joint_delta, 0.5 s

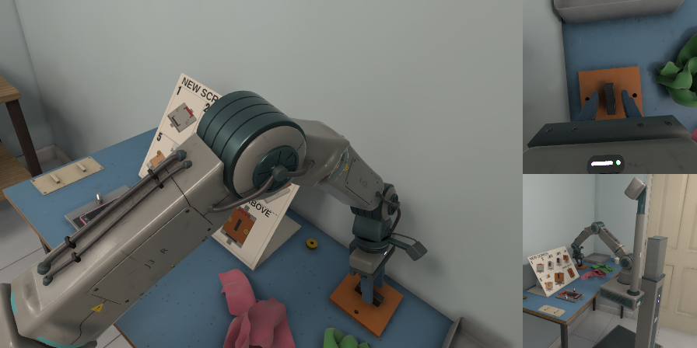R joints -1 49 -5 81 -24 46 -89, 683 -99 42, 9 -36 -93, -97 -24 0, 42. Torso joints 476. Camera 171 -240 673, 52 56 -64, 80 -57 15

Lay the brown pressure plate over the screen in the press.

R499511498501497489506460
